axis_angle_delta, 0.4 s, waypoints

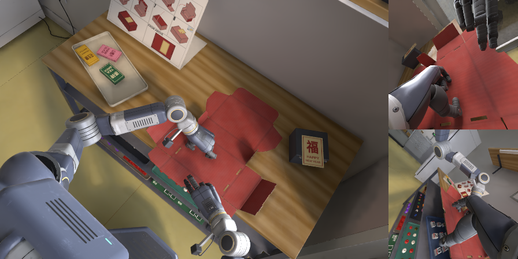R 384 -38 851, 30 41 -86, 20 86 47, 90, tips 18 -6 125, 23 98 127, 6 100 125, -10 40 66, -21 39 60. L 516 50 819, 1 -1 -100, -22 98 -1, 27, tips 16 -18 106, 16 -76 107, 6 -44 74, -10 -40 66, -21 -39 59. Base. Camera 121 -151 1889, 38 23 -89, 65 -76 8

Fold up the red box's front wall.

right position: 3.2 0.0 4.3; rotation: 0.51 0.82 0.26 1.4; gripper: 9.3; thumb: -0.5 -0.2 0.0; index: 0.0 0.4 -0.1; middle: 0.0 0.1 0.0; ring: 0.0 0.0 0.0; little: 0.0 0.0 0.0
left position: -0.2 0.1 -1.3; rotation: 0.62 0.68 -0.38 0.9; gripper: 2.8; thumb: 0.0 0.0 0.0; index: 0.0 0.0 0.2; middle: 0.0 0.0 0.0; ring: 0.0 0.0 0.0; little: 0.0 0.0 0.0
base: 0.0 0.0 0.0
